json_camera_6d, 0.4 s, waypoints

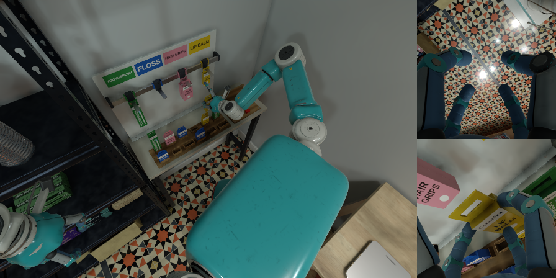R 2 -200 1013, -51 -35 78, 27 80 54, 124, tips 0 -98 105, 25 0 124, 0 39 123, -25 0 123. L -296 212 404, -2 51 86, 66 -63 40, 48, tips 0 31 123, 30 0 124, 0 -30 124, -30 0 124. Base. Camera 976, 1 -52 -86
{"right": {"position": [0.002, -0.200, 1.013], "rotation": [0.817, -0.484, 0.313, 0.270, 0.801, 0.535], "gripper": 0.124, "thumb": [0.000, -0.098, 0.105], "index": [0.025, 0.000, 0.124], "middle": [0.000, 0.039, 0.123], "ring": [-0.025, 0.000, 0.123]}, "left": {"position": [-0.296, 0.212, 0.404], "rotation": [-0.747, -0.578, 0.327, 0.664, -0.635, 0.395], "gripper": 0.048, "thumb": [0.000, 0.031, 0.123], "index": [0.030, 0.000, 0.124], "middle": [0.000, -0.030, 0.124], "ring": [-0.030, 0.000, 0.124]}, "base": [0.000, 0.000, 0.000]}

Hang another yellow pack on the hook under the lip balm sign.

{"right": {"position": [0.024, -0.281, 0.991], "rotation": [0.818, -0.484, 0.312, 0.269, 0.800, 0.536], "gripper": 0.124, "thumb": [0.000, -0.099, 0.105], "index": [0.012, 0.000, 0.119], "middle": [0.000, 0.039, 0.123], "ring": [-0.011, 0.000, 0.118]}, "left": {"position": [-0.296, 0.213, 0.403], "rotation": [-0.748, -0.578, 0.327, 0.664, -0.635, 0.396], "gripper": 0.048, "thumb": [0.000, 0.031, 0.123], "index": [0.031, 0.000, 0.124], "middle": [0.000, -0.031, 0.124], "ring": [-0.031, 0.000, 0.124]}, "base": [0.000, 0.000, 0.000]}
